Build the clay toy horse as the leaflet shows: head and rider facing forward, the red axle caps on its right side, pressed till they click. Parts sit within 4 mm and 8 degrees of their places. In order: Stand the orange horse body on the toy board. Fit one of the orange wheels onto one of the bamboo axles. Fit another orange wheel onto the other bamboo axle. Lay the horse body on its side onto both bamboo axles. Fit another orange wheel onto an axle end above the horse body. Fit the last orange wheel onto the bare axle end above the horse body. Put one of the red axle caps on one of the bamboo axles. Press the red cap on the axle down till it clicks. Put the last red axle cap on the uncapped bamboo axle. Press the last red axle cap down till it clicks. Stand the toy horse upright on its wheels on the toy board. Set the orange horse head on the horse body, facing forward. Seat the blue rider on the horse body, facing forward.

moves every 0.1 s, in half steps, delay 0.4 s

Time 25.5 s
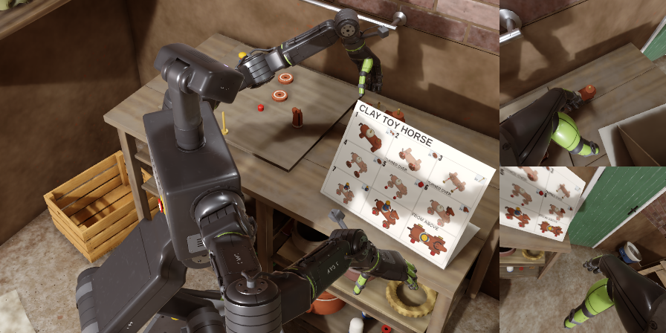C544 R563788459499600499596501529096t515488623i521606624m504606625r487607622l472604602e493715397 L581781626500588452440461430083t515503624i521404626m504404626r488403622l472403606e496764632

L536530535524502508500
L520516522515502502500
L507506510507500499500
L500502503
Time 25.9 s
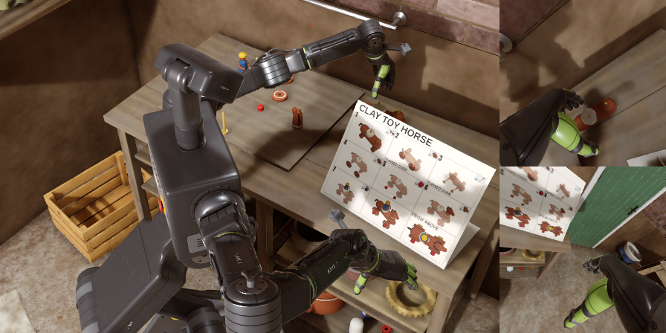C544 R563788459499600499596501529096t515488623i521606624m504606625r487607622l472604602e492715397 L593793640490596475442474423084t515503624i521404626m504404626r488403621l473403606e508757622

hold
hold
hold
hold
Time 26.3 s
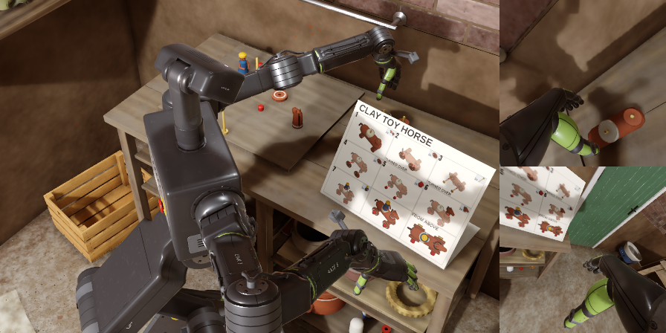C544 R563788459499600500596501529096t515488623i521606624m504606625r487607622l472604602e492715397 L597797645487598484442480421084t515503624i521404626m504404626r488403621l473403606e515752612

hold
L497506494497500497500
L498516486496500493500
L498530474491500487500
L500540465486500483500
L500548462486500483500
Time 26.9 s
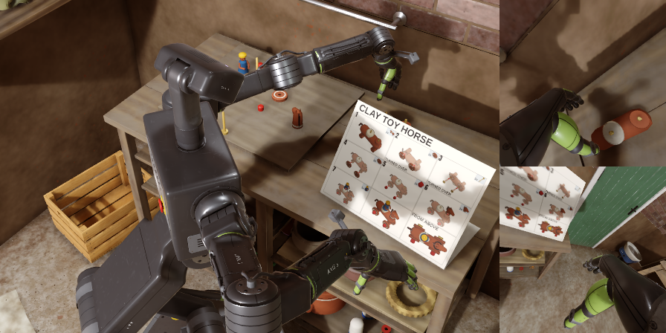C544 R563788459499600500596501529096t515488623i521606624m504606625r487607622l472604602e492715397 L597797644488598484442480421084t515503624i521404626m504404626r488403621l473403606e515752612

L501550463486500485500
L501548472490500490500
L501548480e489526500
L500546486499500499500e494516497
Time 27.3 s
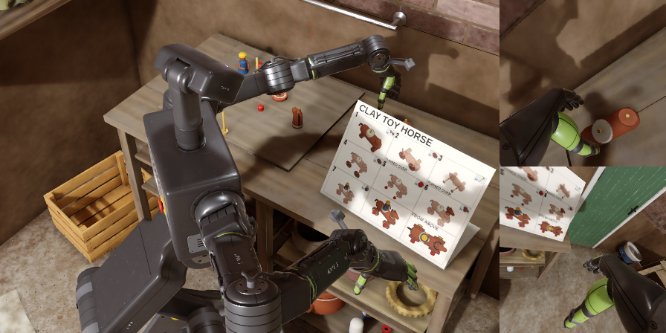C544 R563788459499600500596501529096t515488623i521606624m504606625r487607622l472604602e492715397 L598803639497598478440480422084t515503624i521404626m504404626r488403621l473403606e509763619

L500540486e499518493
L499528490e499516493
L499516496
L499504499
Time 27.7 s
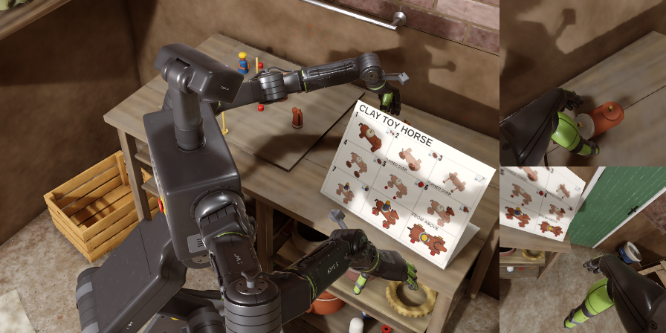C544 R563788459499600500596501529096t515488623i521606624m504606625r487607622l472604602e492715397 L599815632504596472439480423084t515503624i521404626m504404626r488403621l473403606e505772620

L499502499
hold
Lt500495500i500504500m500504500r500505500l500504502
hold
